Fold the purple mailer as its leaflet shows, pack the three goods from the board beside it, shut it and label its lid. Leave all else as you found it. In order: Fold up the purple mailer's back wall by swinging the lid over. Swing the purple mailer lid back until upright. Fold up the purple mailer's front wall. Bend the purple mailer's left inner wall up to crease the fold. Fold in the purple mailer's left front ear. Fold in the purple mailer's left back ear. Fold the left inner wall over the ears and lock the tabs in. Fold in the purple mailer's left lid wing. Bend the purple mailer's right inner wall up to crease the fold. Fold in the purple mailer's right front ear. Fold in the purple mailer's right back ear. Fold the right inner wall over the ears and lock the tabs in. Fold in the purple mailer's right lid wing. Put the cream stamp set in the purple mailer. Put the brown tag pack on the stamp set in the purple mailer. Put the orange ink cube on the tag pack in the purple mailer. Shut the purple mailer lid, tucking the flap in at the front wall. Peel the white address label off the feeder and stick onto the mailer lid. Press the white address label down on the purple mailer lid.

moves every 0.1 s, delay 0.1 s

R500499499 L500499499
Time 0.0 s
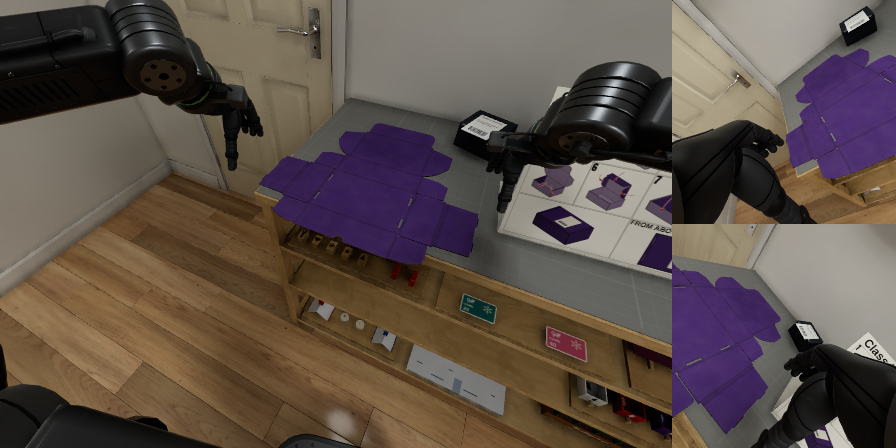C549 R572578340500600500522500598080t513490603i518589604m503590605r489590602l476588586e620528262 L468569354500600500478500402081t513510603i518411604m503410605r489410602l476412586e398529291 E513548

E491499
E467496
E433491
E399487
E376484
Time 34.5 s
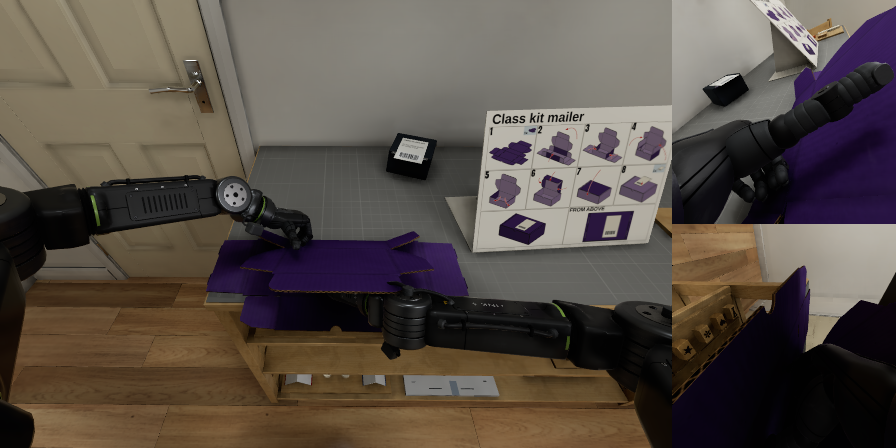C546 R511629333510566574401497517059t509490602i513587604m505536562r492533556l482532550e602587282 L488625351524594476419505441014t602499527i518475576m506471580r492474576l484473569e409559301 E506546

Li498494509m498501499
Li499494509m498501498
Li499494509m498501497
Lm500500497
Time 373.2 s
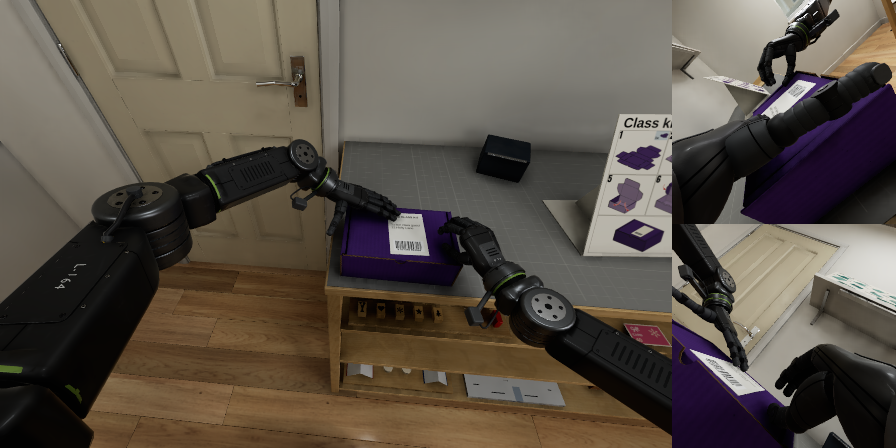C546 R560609344470563572481422560017t513527603i518557605m504556605r490557602l477559592e625589242 L519620366521598497403521511081t603498527i523379581m504370584r485378581l467396570e446568314 E506546

L528501497m499505506
Rt500466500 L527501497m498505506
Rt500467500 L522502492m497505505
Rt500468500 L512502483m497505505
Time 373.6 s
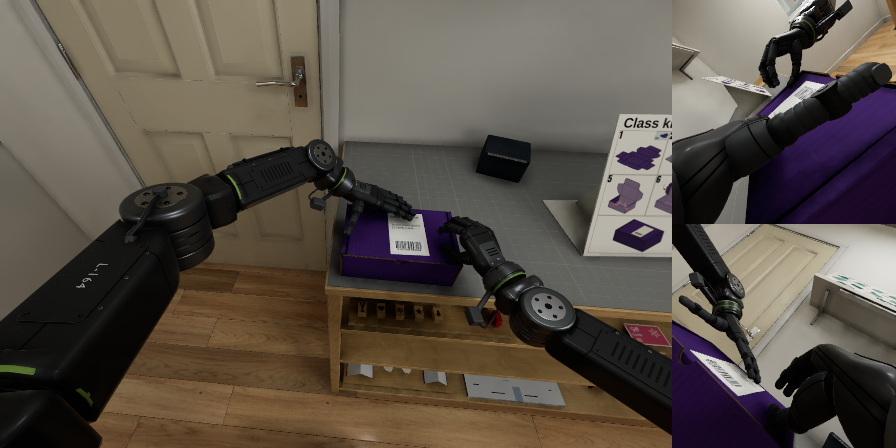C546 R560609344471563572481422560018t513526603i518557605m504556605r490557602l477559592e625589242 L528620366522598498403522511081t603498527i523379581m504371586r485379582l467396570e453568315 E506546

Rt500469500 L503502474m498503503e476493500
Rt500470501 L498502469m502504503
Rt500471501 L496502467m507503503
Rt500472501 L496502467m510503502
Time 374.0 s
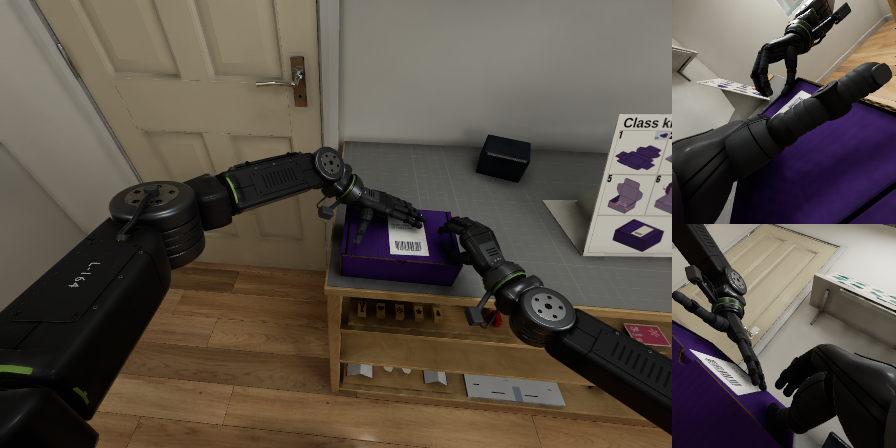C546 R560609344470563572481422560017t513526603i518557605m504556605r490557602l477559592e625589242 L531620359522598499403522511081t603498527i523379581m500372586r486379582l467396570e448567314 E506546

L495502467m512503502
Rt500471501 L495502467m509502503
L496501472m503505506
Rt500472501 Lm494504506
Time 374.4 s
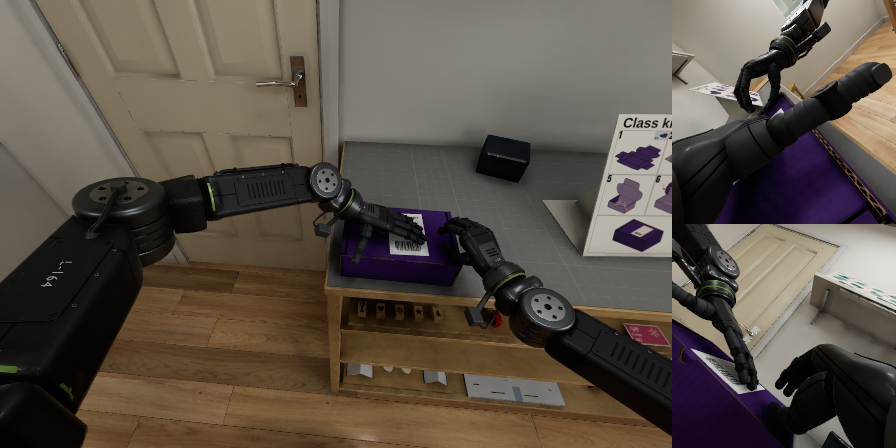C546 R560609344470563572481422560016t514527602i518557605m504556605r490557602l477559592e625589241 L530621349521598499403521511081t603498527i523379581m510372585r485379582l467396570e439565313 E506546

Lm488505506
Rt501473501 L499501498m488504504
Lm488501499
Rt501474501 Lm490497494
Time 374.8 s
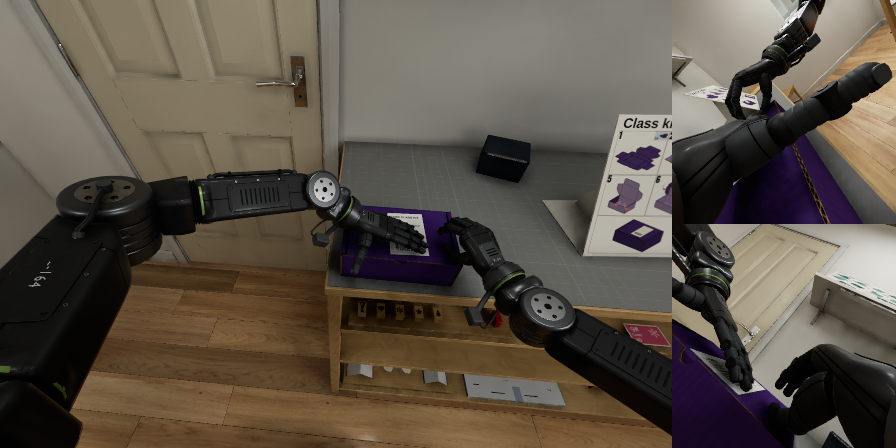C546 R560609344471563572481423560017t513527602i518557605m504556605r490557602l477559592e625589242 L529620344521598498403522511081t603498527i523379581m502372587r486378582l467396570e436565313 E506546

Lm497497494
Lm506498497
Rt501475501 Lm508501502
Lm507502504
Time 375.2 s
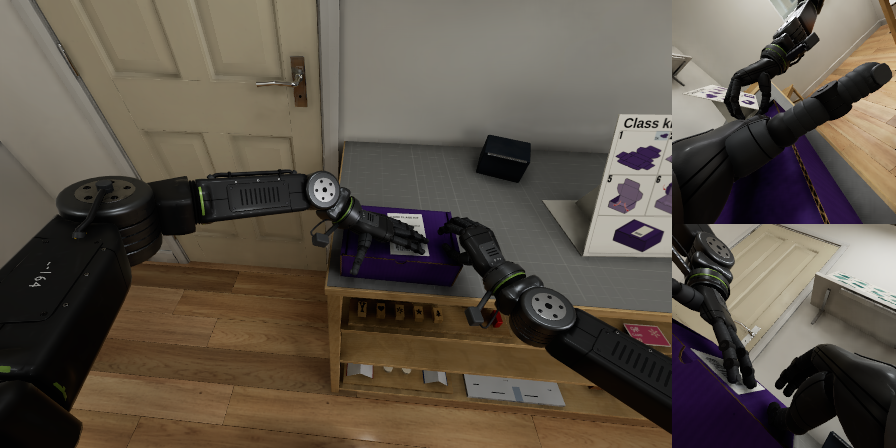C546 R560609344471564571481423561017t514527602i518557605m504556605r490557602l477559592e625589242 L529621343521598498403521511081t603498527i523379581m497369581r485378582l467396570e436565313 E506546

Rt501476501
hold
Lm501501502
Rt502477501 Lm501502503
